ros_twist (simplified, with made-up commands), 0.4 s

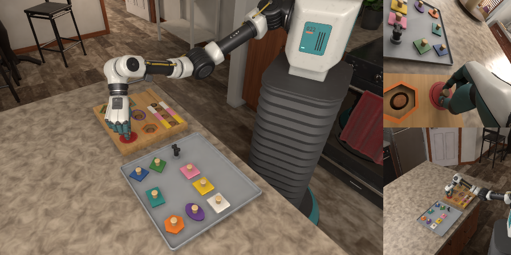R 599 -452 46, 0 3 -100, 85 53 1, 6, tips 15 31 125, 16 58 126, 7 45 63, -10 43 56, -22 42 50. Base. Camera 1086 105 662, -66 -40 -64, -51 86 -1

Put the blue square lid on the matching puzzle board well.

twist: {linear: {x: 0.022, y: 0.029, z: 0.054}, angular: {x: 0.01, y: -0.01, z: -0.08}}
gripper: {position: 0.030}
thumb: {thumb_x: 0.000, thumb_y: -0.031, thumb_z: 0.000}
index: {index_x: -0.001, index_y: 0.043, index_z: -0.001}
middle: {middle_x: 0.000, middle_y: -0.003, middle_z: 0.017}
ring: {ring_x: 0.001, ring_y: -0.005, ring_z: 0.012}
little: {little_x: 0.000, little_y: -0.005, little_z: 0.014}
cmd_vel: {linear: {x: 0.000, y: 0.000}, angular: {z: 0.000}}
